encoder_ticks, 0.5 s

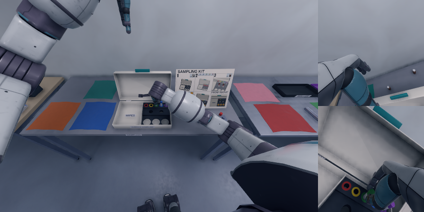R joints 44 32 -45 114 11 -93 61, 662 -126 83, 5 -2 -100, 97 -24 5, 8, tips 21 41 153, 30 71 155, 6 68 154. L joints 99 17 -55 86 49 -104 51, 785 -22 530, -1 0 -100, -100 0 1, 119, tips 22 14 152, 30 -130 154, 6 -130 154. Torso joints 549. Base. Head -14 50. Camera 129 -19 674, 62 -15 -77, -24 -97 0
2546,2411,1535,3342,2173,994,2739,8,21,41,153,30,71,155,6,68,154,3170,2238,1426,3021,2609,861,2631,119,22,14,152,30,-130,154,6,-130,154,549,0,0,2048,1889,2617

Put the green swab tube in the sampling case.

2546,2411,1535,3342,2173,994,2739,11,21,39,153,30,72,155,6,69,154,3170,2238,1426,3021,2609,861,2631,119,22,14,152,30,-130,154,6,-130,154,549,0,0,2048,1888,2617
